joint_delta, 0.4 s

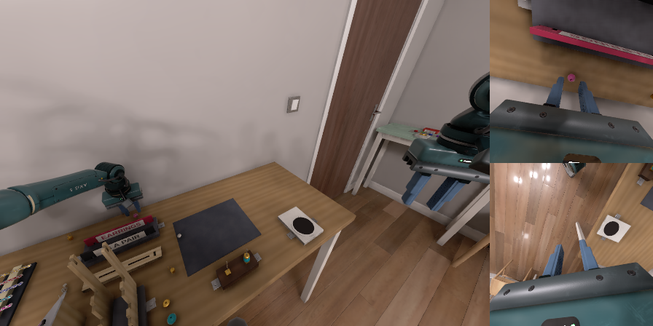R joints 96 79 -67 115 -76 115 -116, 350 -373 300, 1 0 -100, 42 91 1, 31. L joints 83 46 -102 56 -91 65 -139, 596 425 37, 15 8 -99, -49 87 0, 29. Torso joints 436. Base. Camera 119 -4 537, 86 -3 -52, -4 -100 0

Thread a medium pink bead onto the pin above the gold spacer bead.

R500500500500500500500501 L474482502467504477487500 B500500500
